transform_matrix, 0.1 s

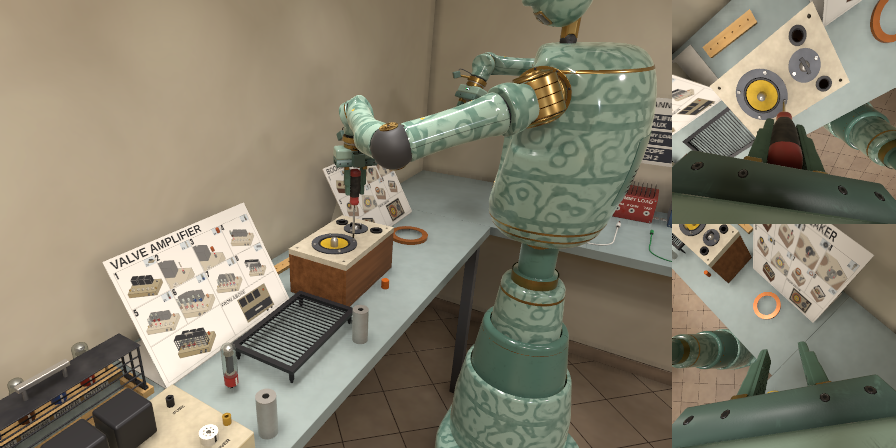R 405 -390 394, 24 38 -89, 83 -55 -1, 40. L 456 251 299, 1 -1 -100, -72 -70 0, 29. Base. Camera -181 1318 735, 50 -77 -40, -84 -55 0
right matrix: 0.500 0.832 0.239 0.405 0.742 -0.555 0.377 -0.390 0.446 -0.011 -0.895 0.394; gripper: 0.040
left matrix: 0.696 -0.718 0.008 0.456 -0.718 -0.696 -0.005 0.251 0.009 -0.002 -1.000 0.299; gripper: 0.029
base: 0.000 0.000 0.000

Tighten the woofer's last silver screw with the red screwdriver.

right matrix: 0.500 0.832 0.240 0.404 0.742 -0.555 0.377 -0.390 0.446 -0.011 -0.895 0.394
left matrix: 0.929 -0.370 0.006 0.456 -0.370 -0.929 -0.004 0.250 0.007 0.001 -1.000 0.300; gripper: 0.000
